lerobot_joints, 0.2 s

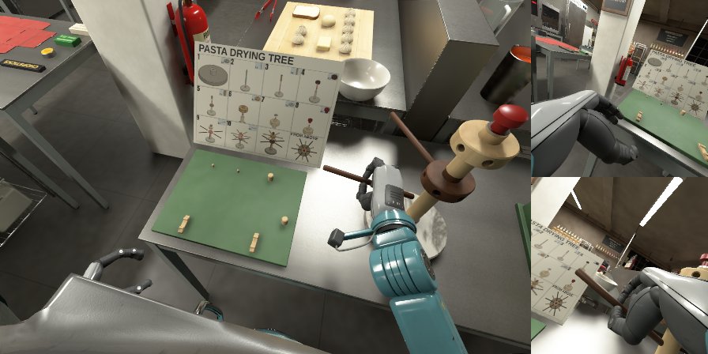R joints 0 12 -32 122 -36 -46 57, 473 -96 187, 64 20 -74, 77 -13 62, 1, tips 18 35 106, 19 56 108, 7 45 63. L joints -43 69 -42 113 89 60 30, 202 324 61, 60 -62 -50, -71 -70 1, 54, tips 15 -12 124, 21 -81 125, 4 -81 125. Torso joints 388. Base. Camera 113 20 635, 56 16 -81, 27 -96 0
{"right_j1.pos": -0.2, "right_j2.pos": 12.5, "right_j3.pos": -31.5, "right_j4.pos": 121.6, "right_j5.pos": -36.2, "right_j6.pos": -45.7, "right_j7.pos": 56.7, "right_grip.pos": 1, "right_thumb_x.pos": 17.6, "right_thumb_y.pos": 34.7, "right_thumb_z.pos": 106.0, "right_index_x.pos": 18.6, "right_index_y.pos": 55.7, "right_index_z.pos": 107.8, "right_middle_x.pos": 6.6, "right_middle_y.pos": 45.0, "right_middle_z.pos": 62.6, "left_j1.pos": -42.7, "left_j2.pos": 69.3, "left_j3.pos": -41.9, "left_j4.pos": 112.8, "left_j5.pos": 89.3, "left_j6.pos": 59.8, "left_j7.pos": 30.2, "left_grip.pos": 56, "left_thumb_x.pos": 15.4, "left_thumb_y.pos": -12.2, "left_thumb_z.pos": 124.1, "left_index_x.pos": 21.1, "left_index_y.pos": -81.0, "left_index_z.pos": 125.3, "left_middle_x.pos": 4.2, "left_middle_y.pos": -81.1, "left_middle_z.pos": 124.9, "t1.pos": 388.2, "forward.pos": 0.0, "left.pos": 0.0, "turn_left.pos": 0.0}

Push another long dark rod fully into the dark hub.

{"right_j1.pos": 7.1, "right_j2.pos": 10.1, "right_j3.pos": -38.4, "right_j4.pos": 116.2, "right_j5.pos": -45.3, "right_j6.pos": -51.9, "right_j7.pos": 57.1, "right_grip.pos": 0, "right_thumb_x.pos": 18.0, "right_thumb_y.pos": 41.5, "right_thumb_z.pos": 103.3, "right_index_x.pos": 19.7, "right_index_y.pos": 48.8, "right_index_z.pos": 104.2, "right_middle_x.pos": 6.6, "right_middle_y.pos": 45.0, "right_middle_z.pos": 62.5, "left_j1.pos": -42.7, "left_j2.pos": 69.2, "left_j3.pos": -41.9, "left_j4.pos": 112.7, "left_j5.pos": 89.3, "left_j6.pos": 59.8, "left_j7.pos": 30.3, "left_grip.pos": 56, "left_thumb_x.pos": 15.8, "left_thumb_y.pos": -12.5, "left_thumb_z.pos": 124.1, "left_index_x.pos": 21.0, "left_index_y.pos": -81.0, "left_index_z.pos": 125.3, "left_middle_x.pos": 4.4, "left_middle_y.pos": -81.5, "left_middle_z.pos": 124.9, "t1.pos": 388.6, "forward.pos": -0.1, "left.pos": 0.0, "turn_left.pos": 0.0}
